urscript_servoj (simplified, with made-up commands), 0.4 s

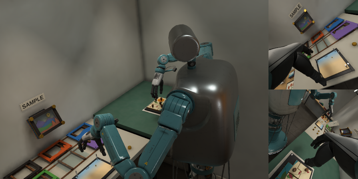R joints 69 85 -72 122 112 -59 -52, 349 -292 1007, 0 0 -100, 18 98 0, 51, tips 15 14 124, 24 80 126, 6 80 125. L joints 20 49 -4 129 41 -92 31, 441 324 1008, 0 0 -100, -100 0 0, 96, tips 15 12 123, 21 -106 124, 4 -106 125. Torso joints 349. Base. Camera -232 1079 1787, 43 -79 -44, -90 -43 -11
right: servoj([1.2009, 1.4821, -1.2489, 2.1227, 1.9587, -1.0290, -0.9163])
right: rq_move(121)
right: set_thumb([0.015, 0.014, 0.124])
right: set_index([0.024, 0.080, 0.126])
right: set_middle([0.006, 0.080, 0.125])
left: servoj([0.3422, 0.8521, -0.0784, 2.2507, 0.7236, -1.6094, 0.5394])
left: rq_move(0)
left: set_thumb([0.015, 0.012, 0.123])
left: set_index([0.021, -0.106, 0.124])
left: set_middle([0.004, -0.106, 0.125])
set_torso([0.349])
set_base([0.000, 0.000, 0.0000])

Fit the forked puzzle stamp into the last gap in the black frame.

halt
